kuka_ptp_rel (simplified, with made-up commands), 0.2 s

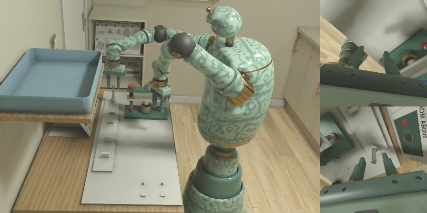R joints 101 28 -102 69 -113 99 -66, 585 -202 119, -1 0 -100, 97 -26 -1, 42. L joints 137 10 -130 119 134 -56 131, 361 53 143, -1 0 -100, 54 -84 0, 48. Torso joints 347. Base. Camera 474 1469 964, -7 -86 -50, -100 5 7

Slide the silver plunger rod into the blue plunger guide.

R: PTP_REL {A1 -0.78, A2 -0.08, A3 -0.02, A4 -0.36, A5 -0.09, A6 -0.78, A7 0.13}
L: PTP_REL {A1 -0.02, A2 -0.04, A3 0.01, A4 -0.05, A5 0.03, A6 -0.02, A7 -0.01}
